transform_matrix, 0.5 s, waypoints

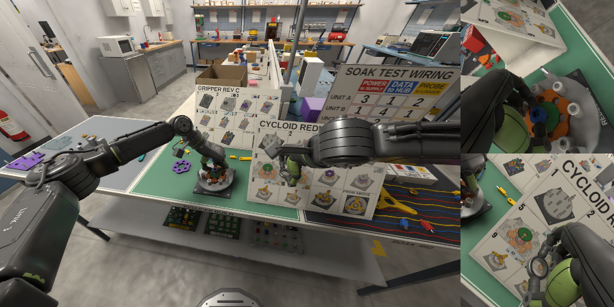R 400 -158 1053, -1 0 -100, 100 4 -1, 17, tips 16 24 107, 17 68 108, 6 44 64, -10 42 57, -22 41 52. L 520 58 937, 1 -1 -100, 6 100 -1, 11, tips 17 -26 106, 18 -59 108, 6 -45 64, -10 -42 57, -22 -41 52. Base. Head 0 41. Camera 107 0 1395, 75 0 -66, 0 -100 0
right matrix: -0.039 0.999 -0.005 0.400 0.999 0.039 -0.003 -0.158 -0.003 -0.006 -1.000 1.053; gripper: 0.017; thumb: 0.016 0.024 0.107; index: 0.017 0.068 0.108; middle: 0.006 0.044 0.064; ring: -0.010 0.042 0.057; little: -0.022 0.041 0.052
left matrix: -0.998 0.061 0.008 0.520 0.060 0.998 -0.006 0.058 -0.009 -0.006 -1.000 0.937; gripper: 0.011; thumb: 0.017 -0.026 0.106; index: 0.018 -0.059 0.108; middle: 0.006 -0.045 0.064; ring: -0.010 -0.042 0.057; little: -0.022 -0.041 0.052
base: 0.000 0.000 0.000
head: 0.001 0.721

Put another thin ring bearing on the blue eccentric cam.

right gripper: 0.002; thumb: 0.016 0.026 0.106; index: 0.018 0.063 0.106; little: -0.021 0.041 0.052
left matrix: -0.998 0.060 0.008 0.518 0.060 0.998 -0.006 0.059 -0.009 -0.006 -1.000 0.933; gripper: 0.000; thumb: 0.016 -0.028 0.105; index: 0.019 -0.054 0.105; ring: -0.011 -0.042 0.057; little: -0.021 -0.041 0.052
head: 0.003 0.720
